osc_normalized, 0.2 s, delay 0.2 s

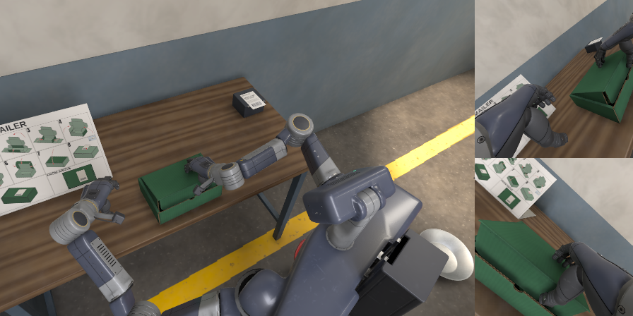R 550 5 112, 26 -2 -97, 96 -8 26, 74, tips 14 0 124, 21 89 125, 4 89 125, -12 84 122, -27 86 109. L 614 286 188, 18 -31 -93, -67 66 -35, 70, tips 15 -4 124, 21 -89 125, 4 -89 125, -13 -90 122, -28 -92 108. Base. Camera -3 489 1085, 40 -52 -75, -72 -69 9

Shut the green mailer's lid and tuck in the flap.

[-0.047, 0.008, 0.010, -0.001, 0.016, 0.002, -0.41, -0.005, -0.055, -0.002, 0.000, 0.011, 0.006, 0.000, 0.000, 0.000, 0.000, 0.000, 0.000, 0.000, 0.000, 0.000, 0.000, 0.000, 0.000, 0.000, 0.000, 0.000, -0.48, 0.000, 0.000, 0.000, 0.000, 0.000, 0.000, 0.000, 0.000, 0.000, 0.000, 0.000, 0.000, 0.000, 0.000, 0.000, 0.000, 0.000, 0.000]
